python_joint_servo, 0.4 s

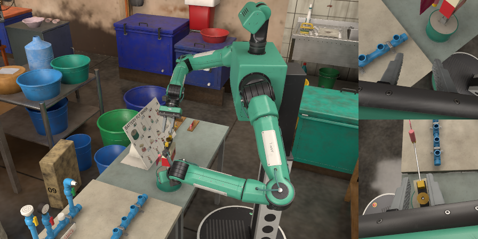R joints 66 33 -88 119 -120 47 11, 464 57 367, 14 67 -73, 98 -21 -1, 28. L joints -18 57 5 117 -90 61 125, 444 344 305, 30 -64 -70, -91 -42 -1, 50. Torso joints 848. Base. Camera 337 1480 1277, 4 -86 -51, -100 -5 0
right.servo_j([1.150, 0.578, -1.534, 2.084, -2.100, 0.828, 0.195])
right.gripper.move(0.028)
left.servo_j([-0.308, 0.994, 0.085, 2.039, -1.565, 1.062, 2.190])
left.gripper.move(0.050)
torso.move(0.848)
base.move(0.000, 0.000, 0.000)

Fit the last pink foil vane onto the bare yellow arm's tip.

right.servo_j([1.151, 0.876, -1.556, 2.233, -1.999, 0.747, 0.045])
left.servo_j([-0.308, 0.994, 0.085, 2.038, -1.565, 1.062, 2.189])
